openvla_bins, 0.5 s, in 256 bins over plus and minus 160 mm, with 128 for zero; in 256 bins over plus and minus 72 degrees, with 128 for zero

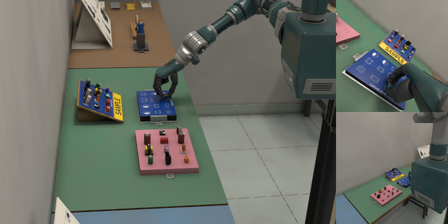R -9 -67 2113, -4 90 44, -99 3 -16, 11, tips 16 33 124, 24 58 126, 6 58 126, -10 43 56, -22 42 51. Base. Camera 954, 3 -89 -46

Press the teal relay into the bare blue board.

128 131 129 128 128 128 0 129 135 125 127 124 126 128 125 126 128 128 128 128 128 128 128 128 128
